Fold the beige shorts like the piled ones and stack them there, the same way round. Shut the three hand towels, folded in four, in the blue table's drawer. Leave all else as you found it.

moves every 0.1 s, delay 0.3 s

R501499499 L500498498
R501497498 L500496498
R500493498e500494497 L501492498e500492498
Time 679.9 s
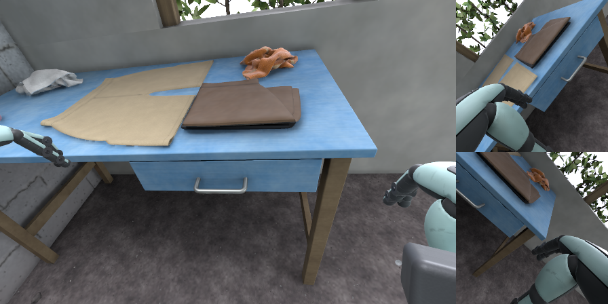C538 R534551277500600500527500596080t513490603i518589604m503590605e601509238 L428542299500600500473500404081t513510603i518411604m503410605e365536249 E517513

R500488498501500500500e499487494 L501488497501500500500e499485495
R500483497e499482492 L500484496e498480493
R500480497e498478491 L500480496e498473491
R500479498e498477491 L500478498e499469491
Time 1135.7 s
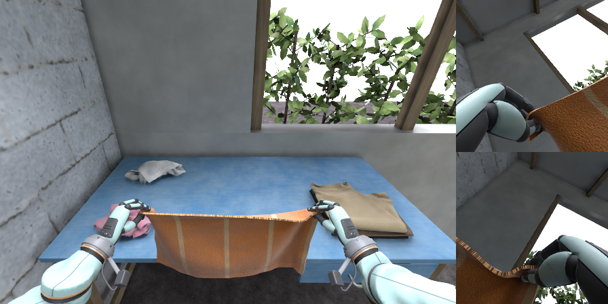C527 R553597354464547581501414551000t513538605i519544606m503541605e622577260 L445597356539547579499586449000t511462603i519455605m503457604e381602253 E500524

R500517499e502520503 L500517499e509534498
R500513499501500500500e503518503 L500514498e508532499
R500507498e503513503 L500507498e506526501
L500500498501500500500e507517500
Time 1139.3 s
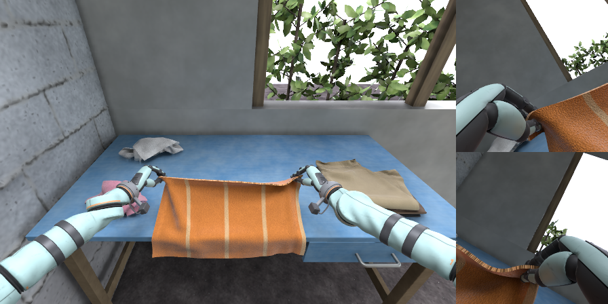C531 R554611391457566561501432574000t513539605i519544606m503541605e601583281 L446611393546566560499568426000t511462603i519455605m503457604e397591282 E500524

R500511513498501500500 L500511513498500500500
R500509510 L500508509
R500505506499500500500 L499504505499499500500
R500501501 L500501501
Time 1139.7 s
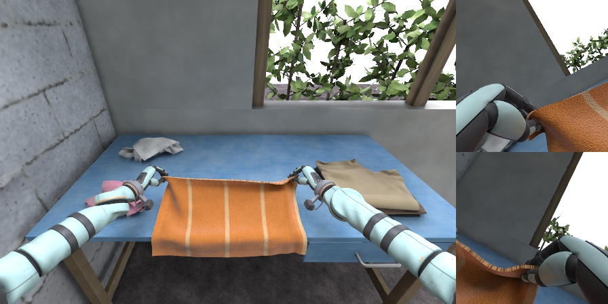C531 R554616397456568559501435576000t513539605i519544606m503541605e594588283 L446616399545568558499566425000t511462603i519455605m503457604e402589286 E500524

R499498498500501499500
R500497498
hold
hold
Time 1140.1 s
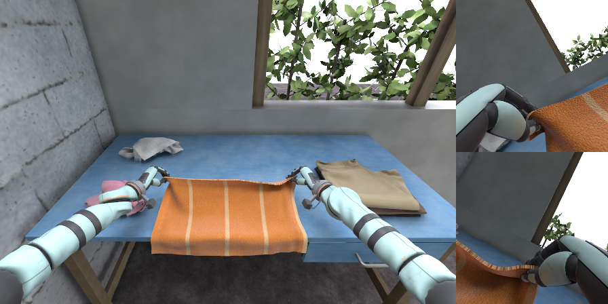C531 R554619399457569558501436576000t513539605i519544606m503541605e587592285 L446618401545568557499565424000t511462603i519455605m503457604e407587289 E500524

hold
hold
hold
hold
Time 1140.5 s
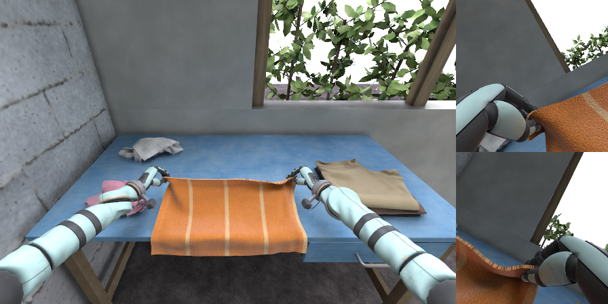C531 R554618399457569559501436576000t513539605i519544606m503541605e587591285 L446618401545568557499564424000t511462603i519455605m503457604e407587289 E500524

hold
hold
hold
hold
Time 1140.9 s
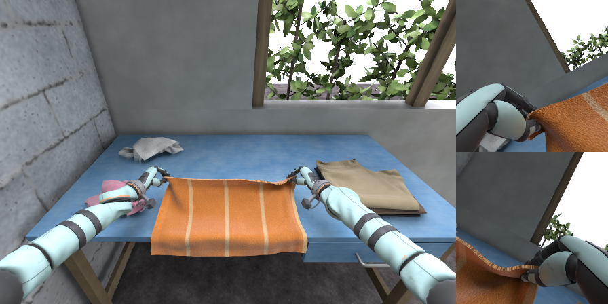C531 R554618399457569559501435576000t513539605i519544606m503541605e587591285 L446618401545568557499565424000t511462603i519455605m503457604e407587290 E500524

hold
hold
R500498499 L500499501499500500500
R500499501499500500500 L500500503
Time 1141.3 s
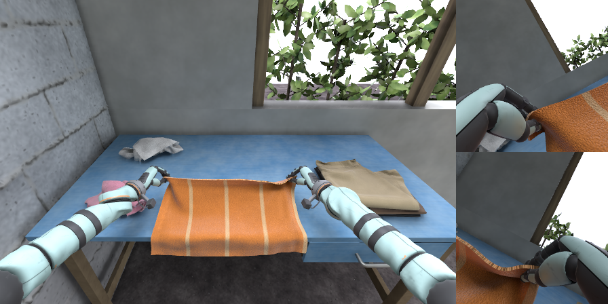C531 R554618399457569559501436576000t513539605i519544606m503541605e587591285 L446618401545568557499565424000t511462603i519455605m503457604e407587289 E500524

R500500504 L500501505499500500500
R500501505499500500500 L501502506
R500501506499500500500 L500501507499500500500
R500501506499500500500 L500501507
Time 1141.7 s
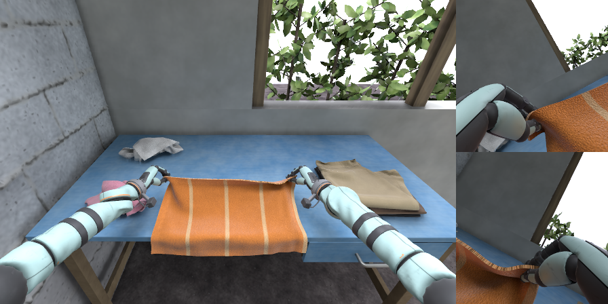C531 R554619401457569558501436577000t513539605i519544606m503541605e584592286 L446619403545569556499563423000t511462603i519455605m503457604e409586292 E500524

R500501505 L500502506498500500500
R499501504499501499500 L500501506
R499500503498501499500 L500499504
R500499501 L501498501
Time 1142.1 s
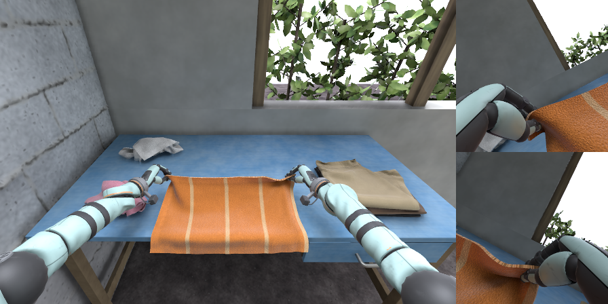C531 R554621404456570557501437578000t513539605i519544606m503541605e577591290 L446621407546570555499562422000t511462603i519455605m503457604e417583296 E500524

hold
R500497497500500500500
hold
R499497497 L500497496
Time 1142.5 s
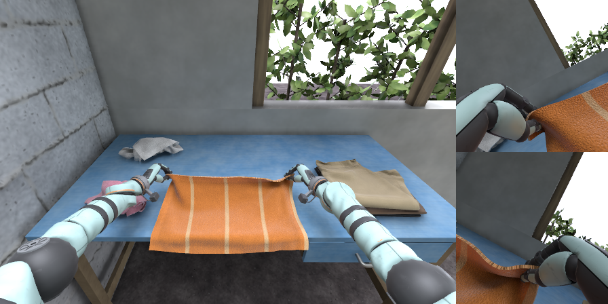C531 R554621406457571556501438579000t513539605i519544606m503541605e573589292 L446622409546570554499562421000t511462603i519455605m503457604e426581299 E500524

hold
hold
hold
hold
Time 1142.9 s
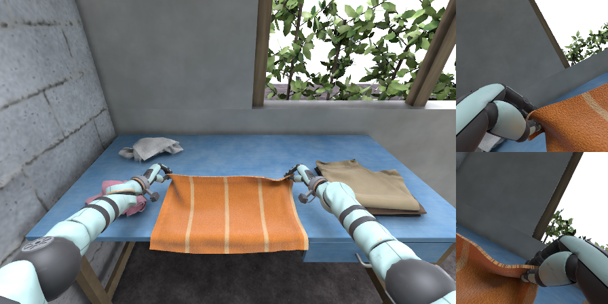C531 R554622406457571556501438579000t513539605i519544606m503541605e573588292 L446622409545570555499562421000t511462603i519455605m503457604e427581299 E500524

hold
hold
hold
hold
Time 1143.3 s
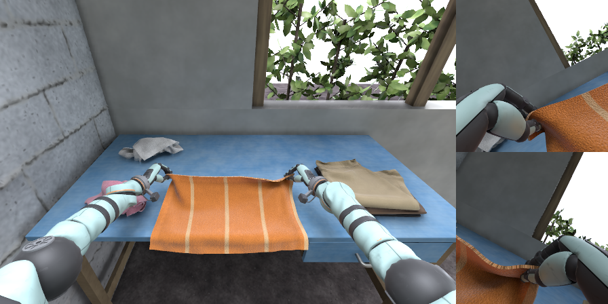C531 R554621406457571556501438579000t513539605i519544606m503541605e573588292 L446622409545570555499562421000t511462603i519455605m503457604e427581299 E500524

hold
R500497496
R501496494 L500498493500499501500
R501495490501501499500 L500496488501499501500
R501495485502501499500 L499495482502499501500
R500494482503501499500 L500495479502499501500
R500495481503501498500 L500495479502499501500
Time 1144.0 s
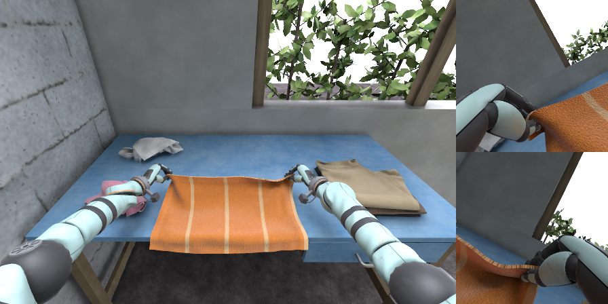C531 R554621404458571557501438578000t513539605i519544606m503541605e577590290 L446622408544571555499562421000t511462603i519455605m503457604e418583296 E500524

R500496481502501498500 L500496480503499502500
R500497482502501499500 L500498481503499502500
R500497482502501499500e519494492 L500499481503499501500
R500497481503501499500 L500499481503500501500
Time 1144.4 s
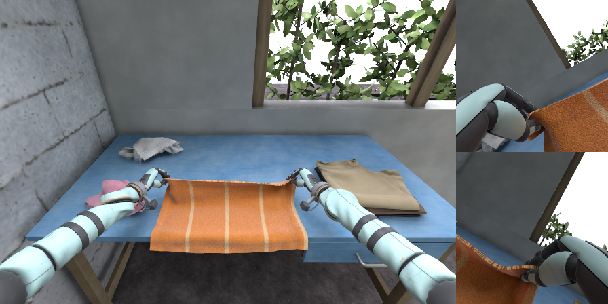C531 R554620397461570560501435576000t513539605i519544606m503541605e590590284 L445620400541570559499565424000t511462603i519455605m503457604e406591287 E500524

R500498481503501499500 L500499481503500500500
R500499481503500499500 L500499481504500500500
R499500481504499500500 L501500481504500500500
R499501481504500500500 L501502482504500500500
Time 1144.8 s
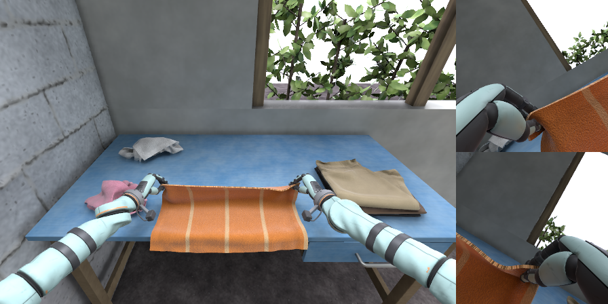C531 R554620390463568564502432573000t513539605i519544606m503541605e599588279 L445620392539568562499568426000t511462603i519455605m503457604e402598279 E500524

R500501481504500500500 L500502482505500500500
R500502481504500500500 L500502481505500500500
R500503482505500500500 L500503481504500500500
R500503482505500500500 L499503482504500499500
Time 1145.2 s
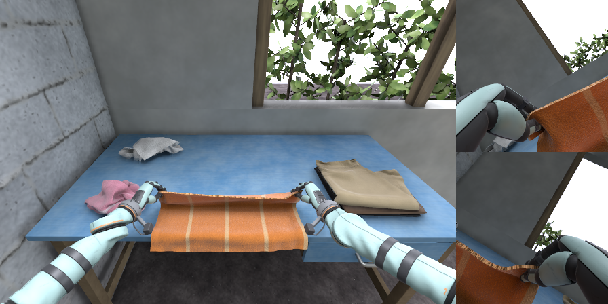C531 R554621382464564568501428569000t513539605i519544606m503541605e603592273 L445621384538564566499572431000t511462603i519455605m503457604e401606271 E500524

R499503482504499500500 L500504483504500499500
R499504483503499500500 L501505483504500500500
R499505483503500500500 L500506483504500500500
R499506483503500500500 L500506483503500500500
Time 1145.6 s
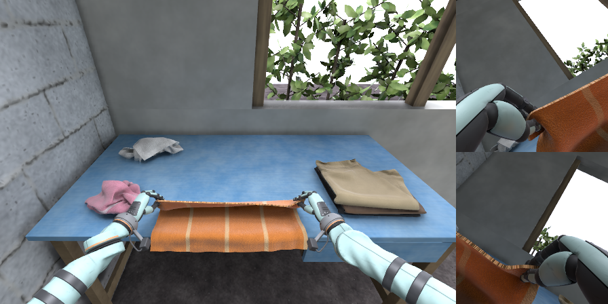C531 R554623375464560571501423564000t513539605i519544606m503541605e604598266 L445623377539560570500576435000t511462603i519455605m503457604e402613262 E500524

R499507483503500500500 L500507484503500500500
R500508484503500500500 L500508484503501500500
R500509485503500500500 L500510485503500500500
R499510485503500500500 L500510486503500500500
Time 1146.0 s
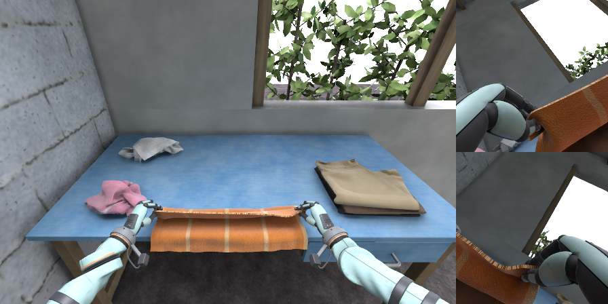C531 R554627368464557574501421561000t513539605i519544606m503541605e605603259 L445627370538557573499579439000t511462603i519455605m503457604e405619254 E500524

R499510486 L500510486
R500510487 L500511487
R500511488499500500500 L500511489499500499500
R500512490498500500500 L500513489497500499500
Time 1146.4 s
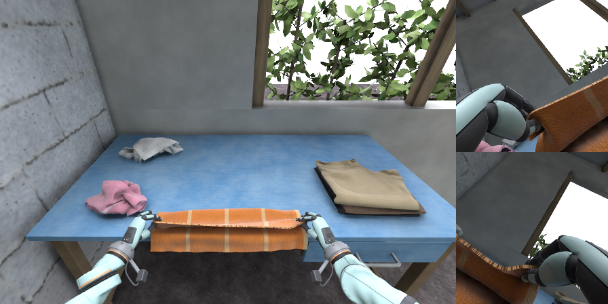C531 R554631362464554576501419558000t513539605i519544606m503541605e605606254 L444631364539554575499581442000t511462603i519455605m503457604e407622247 E500524

R499512491497500500500 L500512490497500500500
R499510492 L500510493
R500506495499500500500 L500506495499500500500
R500502497 L500502497
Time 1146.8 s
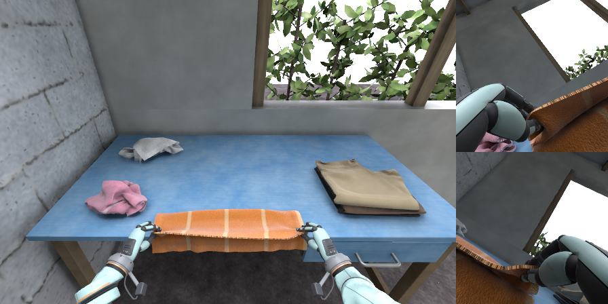C531 R554637357464556574501421561000t513539605i519544606m503541605e605608251 L445637359539556573500579439000t511462603i519455605m503457604e408624243 E500524

hold
hold
hold
hold
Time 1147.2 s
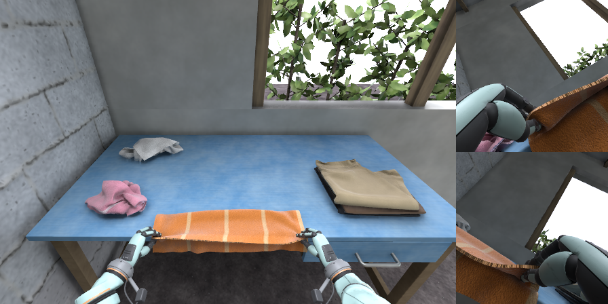C531 R554640356464557574501421562000t513539605i519544606m503541605e605608251 L445640358539557573500579439000t511462603i519455605m503457604e408624242 E500524

hold
hold
hold
hold
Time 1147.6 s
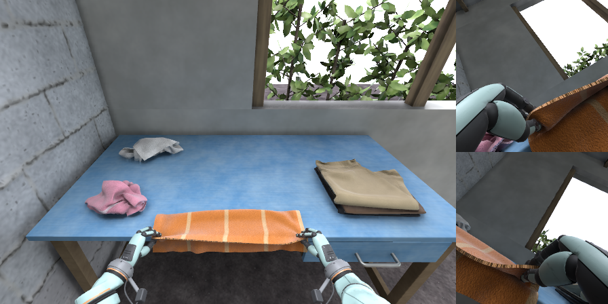C531 R554640356464557574501421562000t513539605i519544606m503541605e605608251 L445640358539557573500579438000t511462603i519455605m503457604e408624242 E500524

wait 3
R500495503500499500500 L499495503499501500500
R500490507 L499490507
R500486512499499501500 L499486512499501499500
R500483516498499501500 L500484516499501499500
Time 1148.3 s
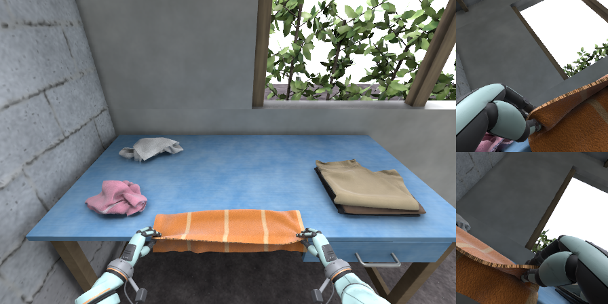C531 R554639357463557573501421562000t513539605i519544606m503541605e605608251 L445639359539557572499578438000t511462603i519455605m503457604e407624243 E500524

R500482518498499501500 L500483517499501499500
R500484518498499501500 L499483518498501499500
R500484518498499501500 L499484519498501500500
R500485519498500500500 L499485520498501500500
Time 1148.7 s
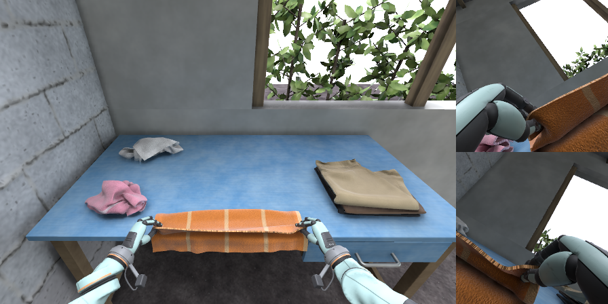C531 R554633363461558571501423563000t513539605i519544606m503541605e605605256 L445633365541558570499577437000t511462603i519455605m503457604e404620251 E500524

R500486521497500500500 L500487520497500500500
R500486522497500500500 L500487521496500500500
R500487522497500500500 L500487522497500500500
R500488522497500500500 L500488522497500500500
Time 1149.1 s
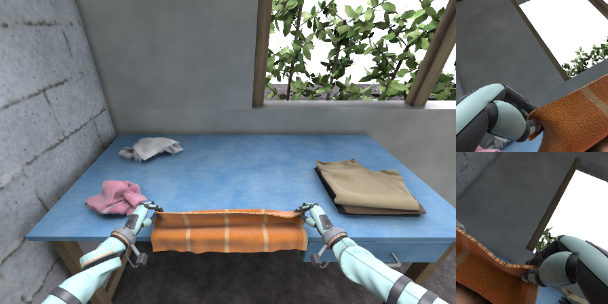C531 R554627373460561569501425566000t513539605i519544606m503541605e604601264 L445627375542561568499575434000t511462603i519455605m503457604e401613261 E500524

R500489522497500499500 L500488521497500500500
R500489521497501499500 L500489521497500500500
R500491518497501500500 L499490519497500500500
R501492517498500500500 L499491517
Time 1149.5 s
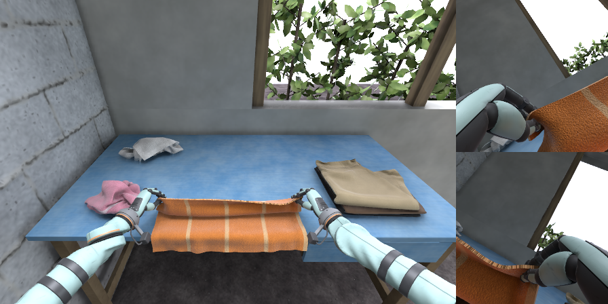C531 R554623383460564566501428570000t513539605i519544606m503541605e601595272 L445623385542564565499572430000t511462603i519455605m503457604e401605272 E500524

R500492516 L500491516498500500500
R500492515 L500492516
R500492514499501500500 L500492515
R501493513 L500493514
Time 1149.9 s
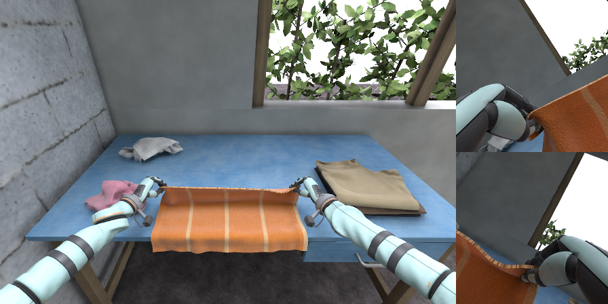C531 R554620391460566564501431572000t513539605i519544606m503541605e595594278 L445620393542566562499569428000t511462603i519455605m503457604e403597280 E500524

R501493513 L500493514499500500500
R500494512499500499500 L500493513
R500494511 L500494512499499500500
R500494511 L500495512
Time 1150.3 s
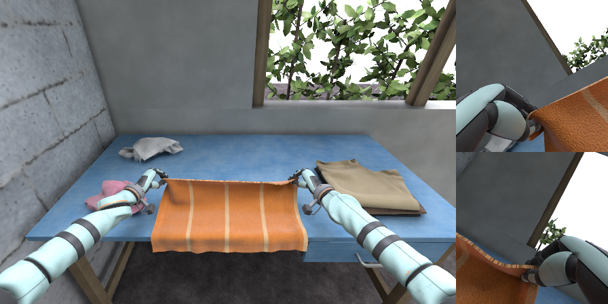C531 R555617398460566563501431573000t513539605i519544606m503541605e586596282 L445618400543566562499568427000t511462603i519455605m503457604e407591287 E500524

R500495510499501500500 L500495511499500501500
R499496508 L500495510
R500496505 L500495507
R499497502 L501496503
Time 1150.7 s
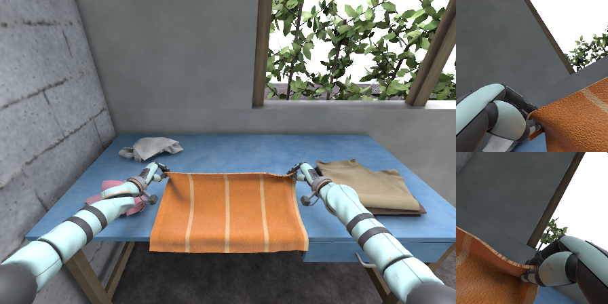C531 R555616403460567562501433574000t514539605i519544606m503541605e579594287 L445616407542567561499567426000t511462603i519455605m503457604e413585293 E500524

hold
hold
hold
hold
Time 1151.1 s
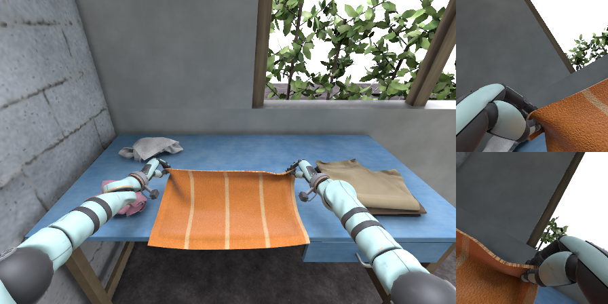C531 R554616406460568562501433574000t514539605i519544606m503541605e575592289 L445615409542568561499567426000t511462603i519455605m503457604e417582296 E500524

hold
R500497496 L500498496
hold
L501498497
